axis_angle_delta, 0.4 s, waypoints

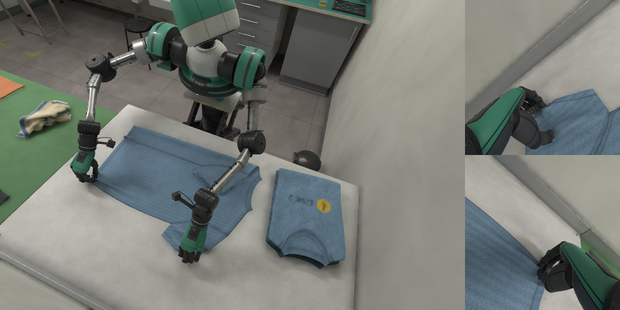R 630 -252 16, 1 -1 -100, 100 4 1, 0, tips 17 47 121, 20 61 126, 4 58 125, -13 53 121, -28 55 109. L 718 250 23, 3 -1 -100, -100 -1 -3, 48, tips 15 -15 124, 21 -79 125, 4 -78 125, -13 -79 122, -28 -81 109. Base. Camera 858 404 856, -56 -16 -81, -38 92 7

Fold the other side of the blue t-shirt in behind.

right position: 0.0 0.0 -0.1; thumb: 0.2 2.2 -1.2; index: 0.0 -2.1 -0.8; middle: 0.1 -0.9 -0.4; ring: 0.0 0.0 0.0; little: 0.0 0.0 0.0
left position: -0.1 0.0 -1.2; gripper: 4.8; thumb: -0.1 0.0 0.0; index: 0.0 0.0 0.0; middle: 0.0 0.1 0.0; ring: 0.0 0.0 0.0; little: 0.0 0.0 0.0
base: 0.0 0.0 0.0
